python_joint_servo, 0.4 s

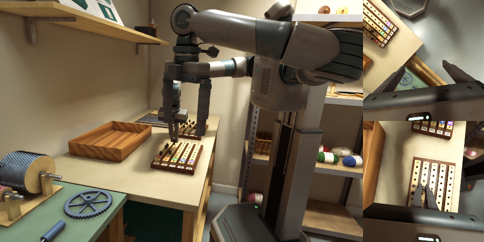R joints 84 0 -99 79 89 -99 11, 560 29 864, -13 -32 -94, -93 38 0, 11. L joints 98 62 -85 92 -86 101 -119, 603 460 1065, 0 -1 -100, -50 87 0, 128. Torso joints 711. Base. Camera 708 1022 1229, -17 -95 -26, -99 16 5
right.servo_j([1.459, 0.005, -1.735, 1.370, 1.560, -1.729, 0.200])
right.gripper.move(0.011)
left.servo_j([1.703, 1.078, -1.489, 1.614, -1.497, 1.762, -2.071])
left.gripper.move(0.128)
torso.move(0.711)
base.move(0.000, 0.000, 0.000)

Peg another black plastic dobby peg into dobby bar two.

right.servo_j([1.426, 0.000, -1.752, 1.349, 1.530, -1.705, 0.189])
right.gripper.move(0.007)
